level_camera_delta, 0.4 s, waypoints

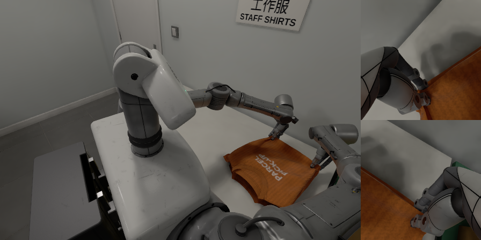R 634 711 523, -32 93 -20, 79 37 49, 3, tips 16 36 135, 25 54 136, 10 56 136, -11 51 131. L 520 712 709, -32 93 -19, -79 -37 -48, 0, tips 17 -39 135, 26 -55 136, 2 -54 135, -11 -49 131. Base. Camera 792, -1 63 78, 100 2 0

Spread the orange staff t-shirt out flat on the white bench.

R501500500501500499534t497486499i499525499m496521499r500525500 L501499500500500499538t497518499i499476500m506475500r499471501 B500500500
